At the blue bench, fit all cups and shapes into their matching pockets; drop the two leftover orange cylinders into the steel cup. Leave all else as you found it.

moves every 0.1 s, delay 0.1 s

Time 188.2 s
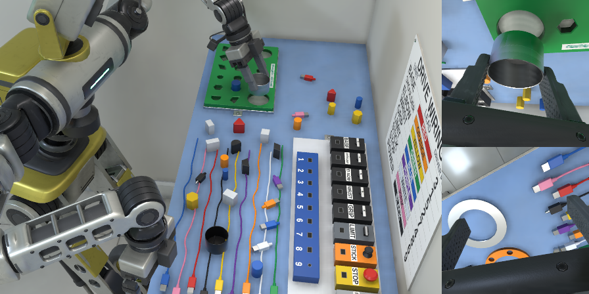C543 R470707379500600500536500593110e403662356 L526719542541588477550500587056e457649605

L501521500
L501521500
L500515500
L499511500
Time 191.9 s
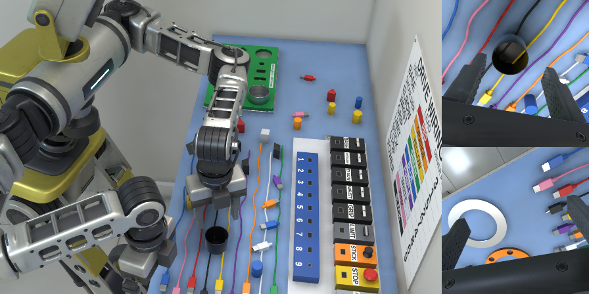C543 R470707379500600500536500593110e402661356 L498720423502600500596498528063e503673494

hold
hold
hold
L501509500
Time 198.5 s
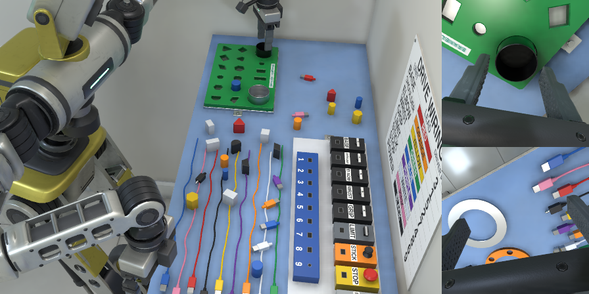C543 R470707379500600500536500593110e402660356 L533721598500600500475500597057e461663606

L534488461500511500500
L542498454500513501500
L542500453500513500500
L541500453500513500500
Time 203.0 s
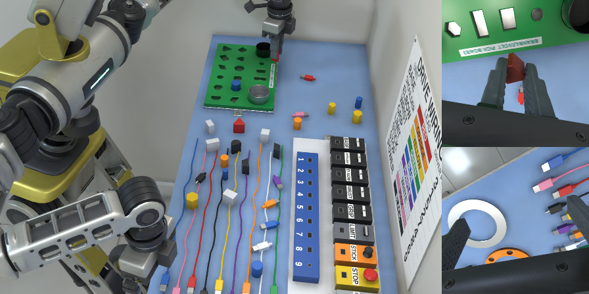C543 R470707379500600500536500593110e402660356 L534718579501600500552499586019e463663605

L453504532499507501500
L464507525500506501500
L477508516500504500500
L489506508
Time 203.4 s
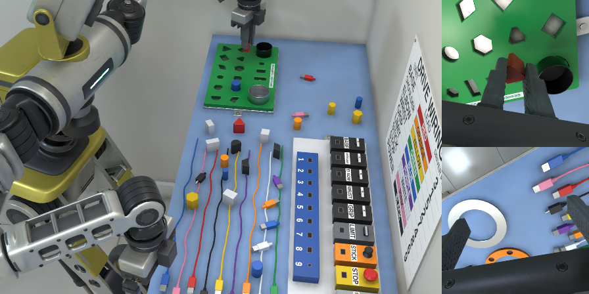C543 R470707379500600500536500593110e402660356 L518719590500600500559500581019e448659608

hold
hold
hold
hold
L500510500500501500500
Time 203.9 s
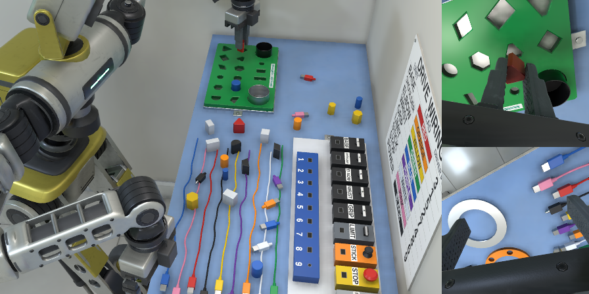C543 R470707379500600500536500593110e402660356 L515721592500600500560500580019e445658608

L500519500
L500520500
L500515500
L499512500
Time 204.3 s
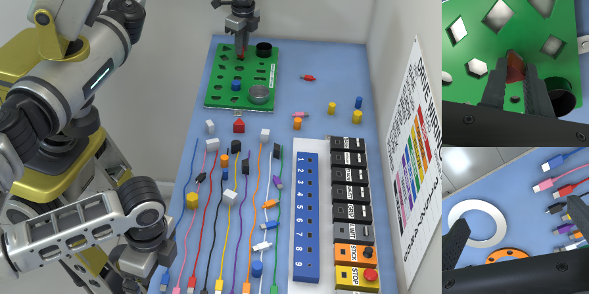C543 R470707379500600500536500593110e402660356 L515727592500600500561500579019e446658608

L500509500
L500506500
L500502500
hold
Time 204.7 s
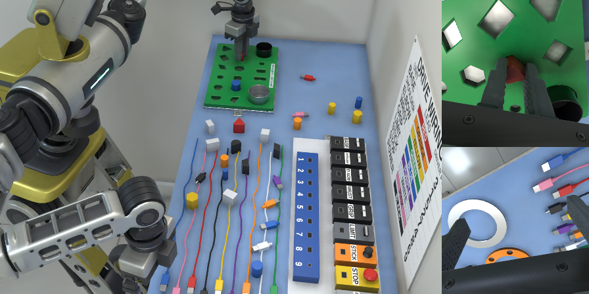C543 R470707379500600500536500593110e402660356 L515731592500600500561500579019e447658608

hold
L500501500500500500510
L500499501500500500508
L500489500
L504478497
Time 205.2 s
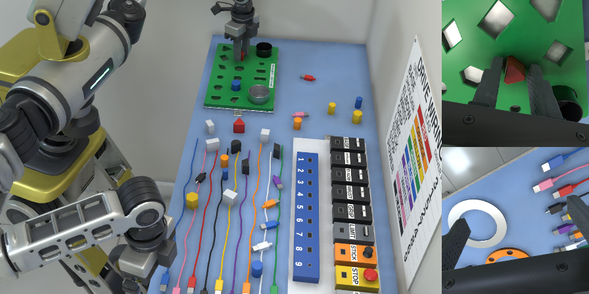C543 R470707379500600500536500593110e402660356 L515731592500600500561500579027e447658608

L517476483500502500500
L533481468500503500504
L542490459500503500500
L545497457500503500500
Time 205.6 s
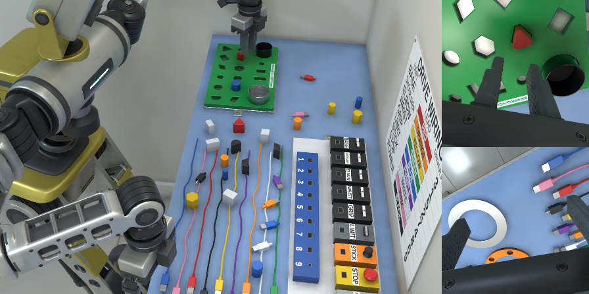C543 R470707379500600500536500593110e402660356 L522722585500600500563500578031e454660608

L545500456500503500500
L545500456500503500500
L545500456500503500500e554515470
L545500456500504500500
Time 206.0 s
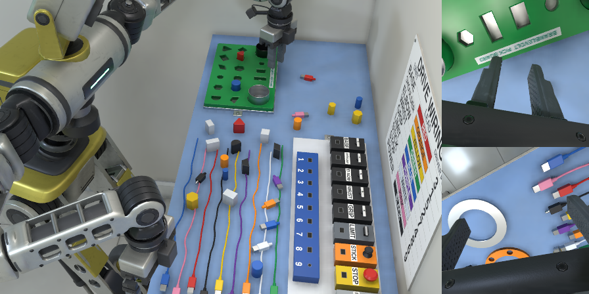C543 R470707379500600500536500593110e402660356 L541721566500600500566500575031e477668600

L545499456500504499500
L545501456500503499500
L545503456500503499500
L543505458500503499500
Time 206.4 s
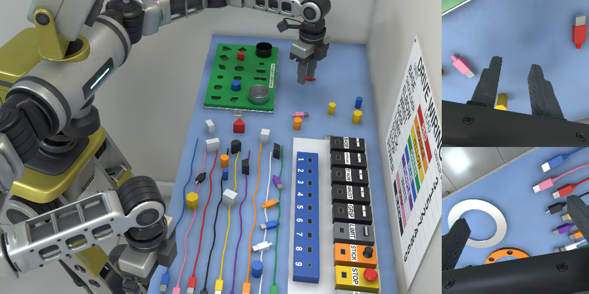C543 R470707379500600500536500593110e402660356 L560721547499600499570501572031e498673582

L533510469501503499500
L521512481
L510509492500501499500
hold
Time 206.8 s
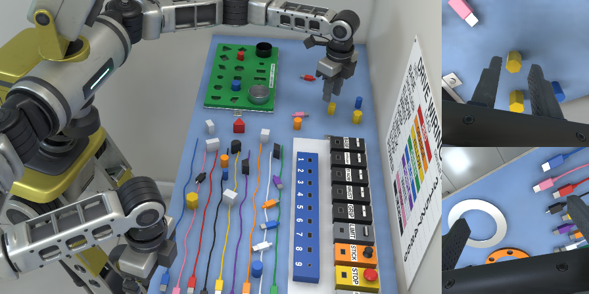C543 R470707379500600500536500593110e402660356 L574724533499600500572500569031e509674563

hold
hold
L500509500500504500500
L500517499500508500500
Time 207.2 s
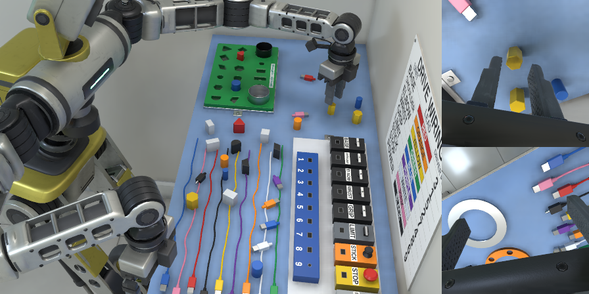C543 R470707379500600500536500593110e402660356 L575725533500600500573500568031e510675563

L500518499500507500500
L500513500
L500508500
L500504500500500500469
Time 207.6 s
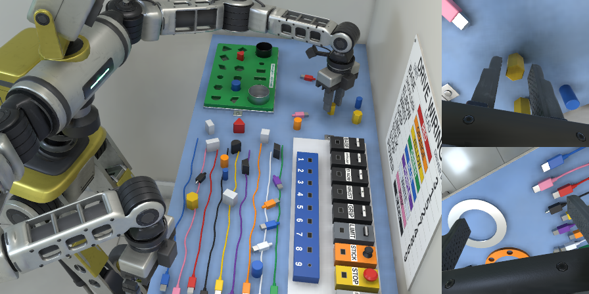C543 R470707379500600500536500593110e402660356 L575732532500600500578500562031e509678562

hold
L500500500
hold
L500498500
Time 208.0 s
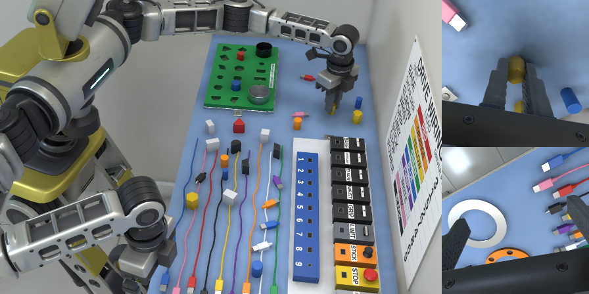C543 R470707379500600500536500593110e402660356 L575733532500600500578500562017e510678562

L500488500500501500500
L497476501500504500500e499487506
L485466507500511500500
L471464515500519500500
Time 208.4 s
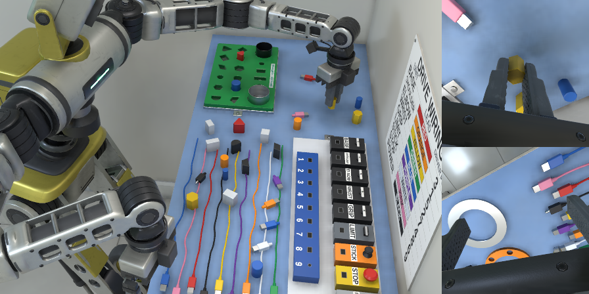C543 R470707379500600500536500593110e402660356 L574726533500600500581500558017e509675563

L457476523500522500500
L447491527500523501500
L443500528500523501500
L443501528500523501500
